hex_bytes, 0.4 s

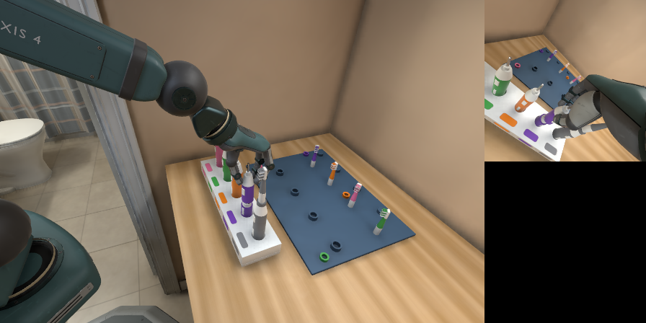R 18 335 385, 1 100 -2, 93 0 36, 18, tips 15 29 125, 22 61 126, 4 62 125. Base. Camera 485, 1 61 79, 100 -2 0

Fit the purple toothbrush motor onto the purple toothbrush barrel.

82280A8567D6810801F93800800800800800800800800800800800800
